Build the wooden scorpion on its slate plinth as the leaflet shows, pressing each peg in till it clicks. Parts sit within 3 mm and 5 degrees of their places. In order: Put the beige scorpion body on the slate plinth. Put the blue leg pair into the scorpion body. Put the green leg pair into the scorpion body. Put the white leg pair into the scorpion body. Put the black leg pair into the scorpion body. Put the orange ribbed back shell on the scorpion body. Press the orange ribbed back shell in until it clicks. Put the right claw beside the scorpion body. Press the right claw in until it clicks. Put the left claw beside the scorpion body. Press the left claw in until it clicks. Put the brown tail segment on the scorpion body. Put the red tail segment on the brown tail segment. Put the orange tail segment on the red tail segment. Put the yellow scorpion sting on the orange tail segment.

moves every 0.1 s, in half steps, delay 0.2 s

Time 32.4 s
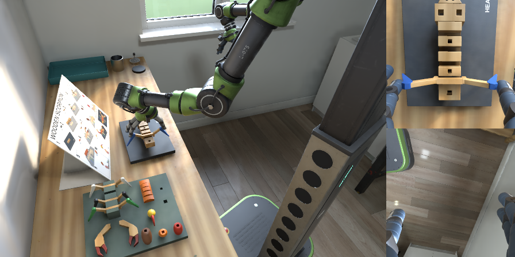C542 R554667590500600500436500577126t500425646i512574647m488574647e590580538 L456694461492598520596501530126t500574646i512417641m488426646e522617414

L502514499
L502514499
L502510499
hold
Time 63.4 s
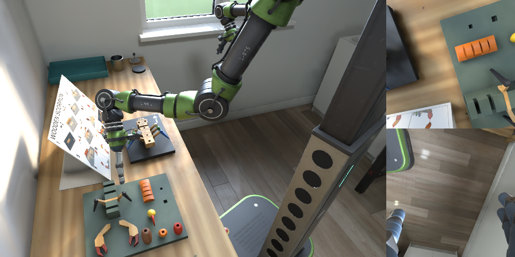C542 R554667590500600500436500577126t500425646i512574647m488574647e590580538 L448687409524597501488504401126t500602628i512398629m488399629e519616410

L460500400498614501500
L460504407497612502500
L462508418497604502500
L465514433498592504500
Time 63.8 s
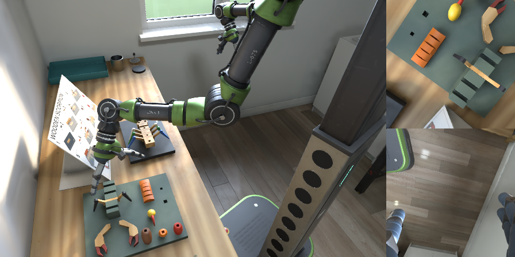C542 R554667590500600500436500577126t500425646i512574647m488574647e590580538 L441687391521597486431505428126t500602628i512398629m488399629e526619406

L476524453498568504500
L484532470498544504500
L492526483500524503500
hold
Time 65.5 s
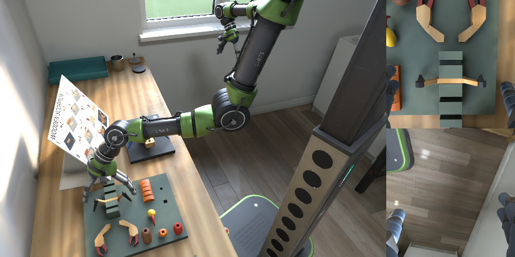C542 R554667590500600500436500577126t500425646i512574647m488574647e590580538 L435696379508597476403502475126t500578644i512421644m488423645e532620402

Lt500496501i500503501m500505501
L502506499t500491503i500508502m500508502
Lt500500499i500501500m500499500
Lt500502499m500498500
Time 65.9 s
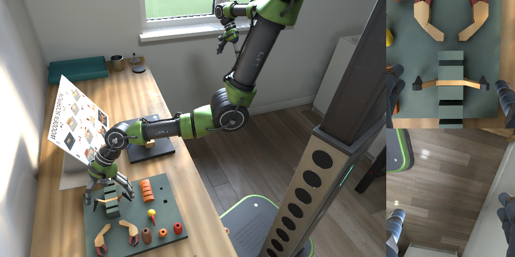C542 R554667590500600500436500577126t500425646i512574647m488574647e590580538 L435699379508597476403502475126t500572646i512429647m488429647e531620402

Li500497499
hold
Lt500490500m500505500
Lt500490500
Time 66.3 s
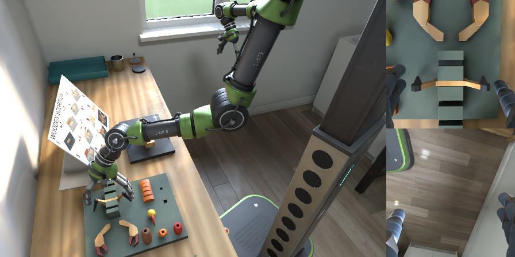C542 R554667590500600500436500577126t500425646i512574647m488574647e590580538 L435699379508597476403502475125t500571646i512430647m488429647e531620402

Lt500491500m500505500
Lm500506500
Lm500506500
Lt500497499m500505499
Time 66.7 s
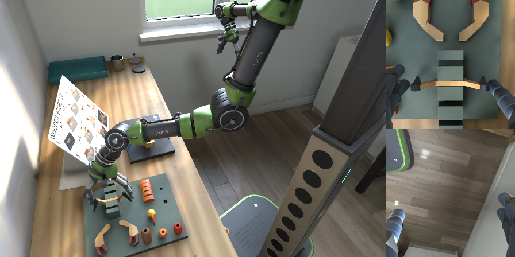C542 R554667590500600500436500577126t500425646i512574647m488574647e590580538 L435699379508597476403502475112t500562646i512429647m488435647e531620402

Lt500496499
Lt500496499m500504499
Lm500505500
Lt500497501m500506501
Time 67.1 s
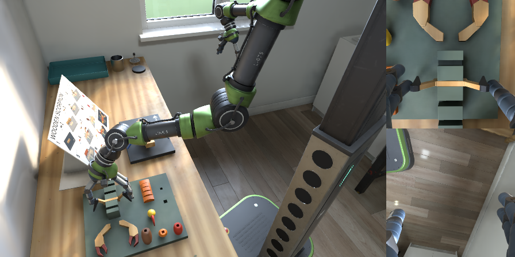C542 R554667590500600500436500577126t500425646i512574647m488574647e590580538 L435699379508597476403502475109t500560645i512429647m488439646e531620402

Lt500497503m500507502
Lm500508502
Lt500496504m500509503
hold
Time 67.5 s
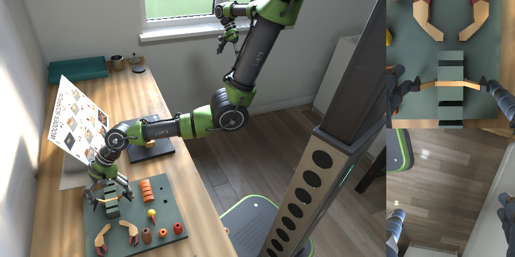C542 R554667590500600500436500577126t500425646i512574647m488574647e590580538 L435699379508597476403502475109t500561646i512429647m488440646e531620402

hold
L502498499
L502496499
L502492499
L502488499
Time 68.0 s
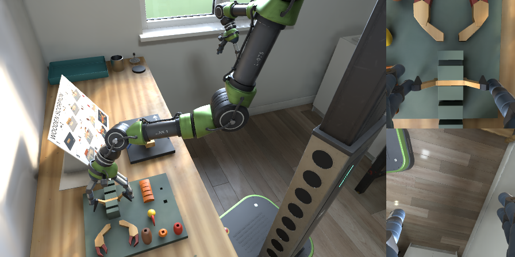C542 R554667590500600500436500577126t500425646i512574647m488574647e590580538 L435699379508597476403502475109t500561648i512429647m488441648e531620402

L503488500
hold
hold
hold
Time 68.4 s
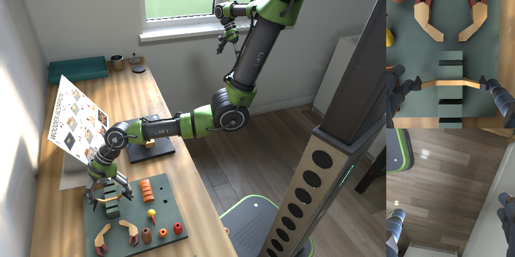C542 R554667590500600500436500577126t500425646i512574647m488574647e590580538 L435697379508597476403502475109t500561648i512429647m488441648e531620402

L502498499
hold
L502490499
L502474499
L504454502500496500500
L506432508500488500500
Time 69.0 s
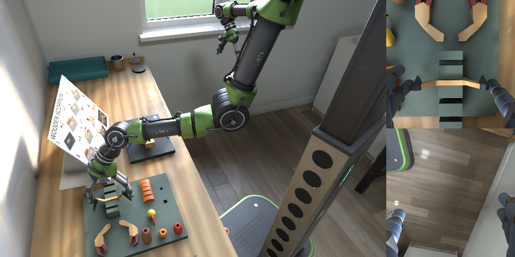C542 R554667590500600500436500577126t500425646i512574647m488574647e590580538 L435697379508597476403502475109t500561648i512429647m488441648e531620402

L514420525500466500500
L523416546500438500500
L532426567500412500500
L538442582500396500500
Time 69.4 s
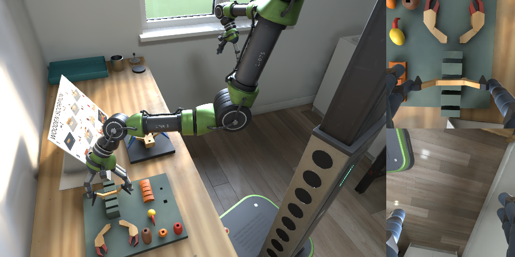C542 R554667590500600500436500577126t500425646i512574647m488574647e590580538 L436688381510597476405502468109t500561648i512429647m488441648e533620403

L543458594499388498500
L542470602499386498500
L538480610500386500500
L527484616502388503500
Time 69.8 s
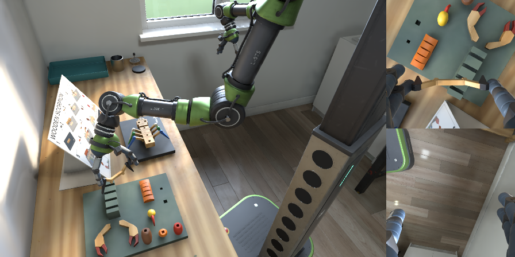C542 R554667590500600500436500577126t500425646i512574647m488574647e590580538 L442678393520597485434502425109t500561648i512429647m488441648e529619406

L504492622510396513500
L469500629518408526500
L444504636526414536500
L434504640532414538500
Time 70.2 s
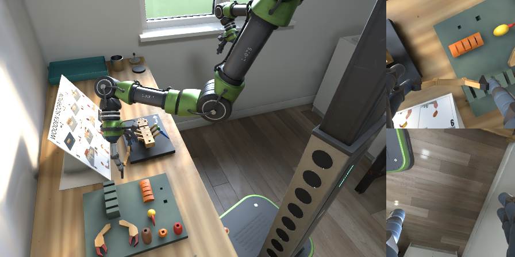C542 R554667590500600500436500577126t500425646i512574647m488574647e590580538 L446675412522598501490503401109t500561648i512429647m488441648e521617410

L441500642537410532500
L453494641543404525500
L468488637544400514500
L483482630544398501500
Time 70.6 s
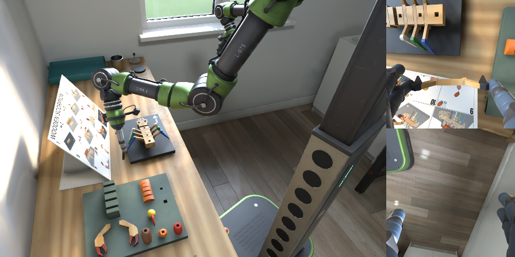C542 R554667590500600500436500577126t500425646i512574647m488574647e590580538 L436676435496598520535520409109t500561648i512429647m488441648e515614414

L500478620541398488500
L515476613537400479500
L534478603530402467500
L553484593521406456500
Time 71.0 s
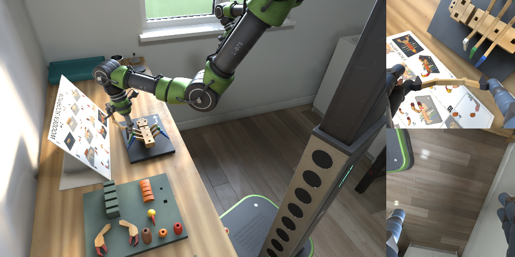C542 R554667590500600500436500577126t500425646i512574647m488574647e590580538 L432674457476591534575540448109t500561648i512429647m488441648e513613417

L571504581509414447500
L587534566497422441500
L581566551493438449500
L554590534494458467500
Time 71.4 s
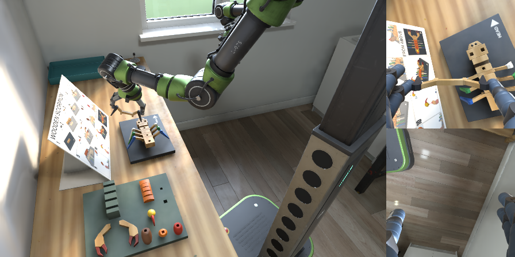C542 R554667590500600500436500577126t500425646i512574647m488574647e590580538 L438672472477592532597525499109t500561648i512429647m488441648e514613420

L526592520498476484500
L509578508
L502552503
L502528499
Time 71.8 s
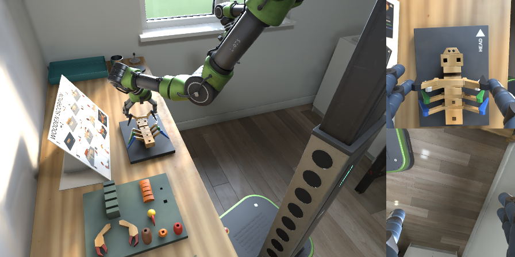C542 R554667590500600500436500577126t500425646i512574647m488574647e590580538 L448685479490597524596503527109t500561648i512429647m488441648e513612423

hold
hold
hold
hold
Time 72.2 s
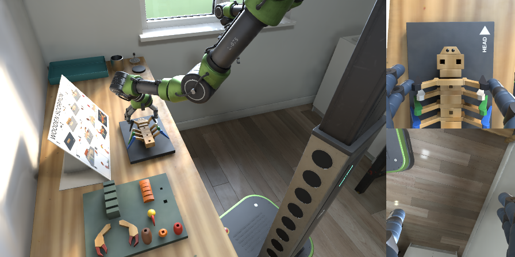C542 R554667590500600500436500577126t500425646i512574647m488574647e590580538 L449692480490597524596503528109t500561648i512429647m488441648e511611424

hold
L502502499502500499500
L503506498500498497500
L503510498
L503512498500500497500
L502514499
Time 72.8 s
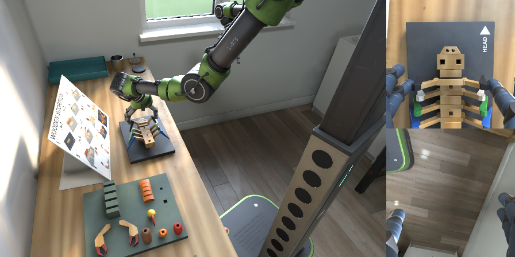C542 R554667590500600500436500577126t500425646i512574647m488574647e590580538 L449692480491597524596502529109t500561648i512429647m488441648e510610424

L502514499
L502514499
L503514498
L502514499
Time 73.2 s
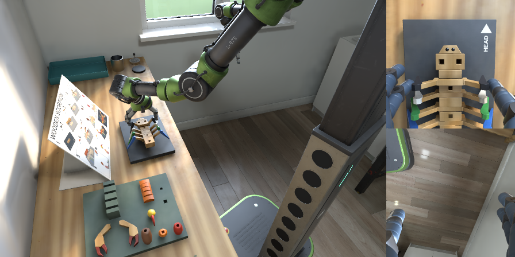C542 R554667590500600500436500577126t500425646i512574647m488574647e590580538 L449695480492597524596501529109t500561648i512429647m488441648e509609424

L503514498
hold
hold
hold
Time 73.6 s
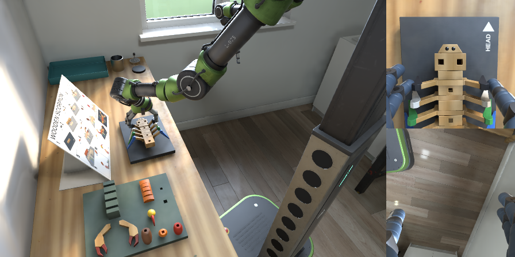C542 R554667590500600500436500577126t500425646i512574647m488574647e590580538 L448697480492597524596501528109t500561648i512429647m488441648e507608425

hold
hold
hold
L504498499
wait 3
Lt500497501m500500499
Lt500499500
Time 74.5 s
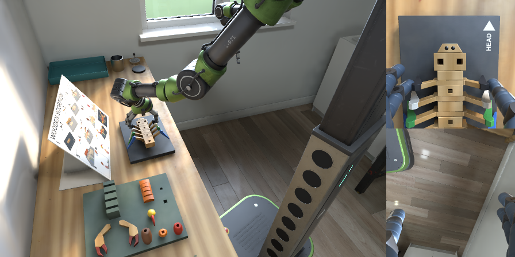C542 R554667590500600500436500577126t500425646i512574647m488574647e590580538 L449698480492597524596501529109t500561648i512429647m488441648e507608425

L502496499t500501500i500499500m500500501
Lt500503500i500497500m500499501
Lt500504500i500496499m500498501
Lt500505500i500496498m500497500
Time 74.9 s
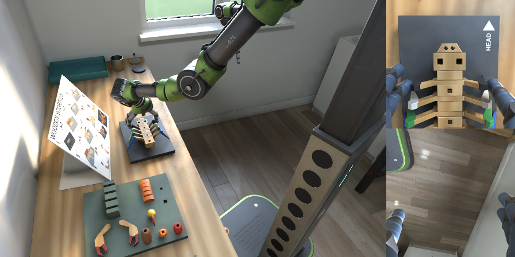C542 R554667590500600500436500577126t500425646i512574647m488574647e590580538 L449698480492597524596501529111t500562648i512428647m488439647e507608425

Lt500514496i500489494m500483496
Lt500523489i500481488m500475490
Lt500529483i500475484m500469484
Lt500525483m500475484
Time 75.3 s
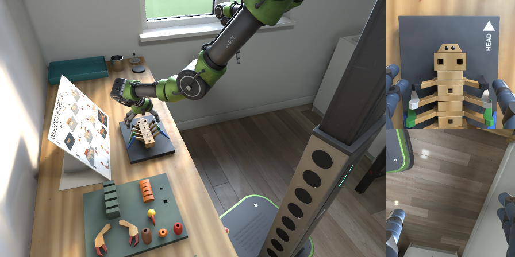C542 R554667590500600500436500577126t500425646i512574647m488574647e590580538 L449698480492597524596501529126t500573646i512420643m488428646e507608425

Lt500516488m500484489
hold
hold
hold
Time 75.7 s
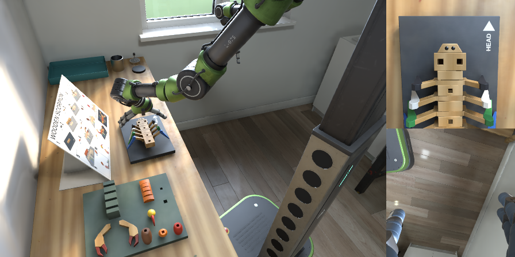C542 R554667590500600500436500577126t500425646i512574647m488574647e590580538 L449698480492597524596501529126t500601628i512398629m488400630e507608425

L503494500
L502478499
L505458493500504500500
L516442472498524501500
L527440446497546502500
L513458426495570517500
